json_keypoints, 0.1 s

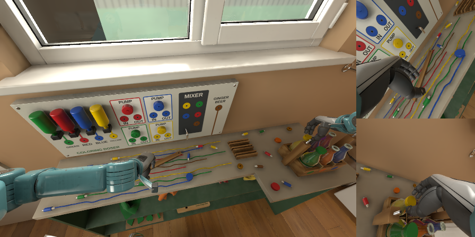R 585 -516 174, 0 0 -100, 98 -22 0, 35, tips 15 22 125, 21 72 126, 4 72 125. L 360 162 102, 0 0 -100, -100 0 0, 35, tips 15 -22 124, 21 -72 126, 4 -72 126. Base. Camera 126 11 641, 72 10 -69, 14 -99 0
{"right": {"points": [586.0, -515.9, 294.3, 558.6, -509.7, 174.4, 612.3, -521.8, 174.2], "thumb": [15.3, 21.8, 124.6], "index": [21.4, 72.0, 125.7], "middle": [4.0, 71.7, 125.2]}, "left": {"points": [359.7, 162.5, 222.2, 332.3, 162.5, 102.2, 387.6, 162.3, 102.3], "thumb": [15.0, -22.1, 124.4], "index": [21.4, -72.4, 125.6], "middle": [4.1, -72.3, 125.6]}, "base": [0.0, 0.0, 0.000]}

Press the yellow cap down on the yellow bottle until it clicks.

{"right": {"points": [586.7, -515.1, 286.8, 559.1, -508.8, 166.9, 613.5, -521.1, 166.7], "thumb": [15.2, 20.9, 124.9], "index": [21.5, 71.8, 125.7], "middle": [3.9, 72.1, 125.2]}, "left": {"points": [359.7, 162.5, 221.9, 332.4, 162.5, 101.8, 387.5, 162.3, 101.9], "thumb": [15.0, -21.6, 124.4], "index": [21.3, -72.3, 125.6], "middle": [4.1, -72.9, 125.6]}}
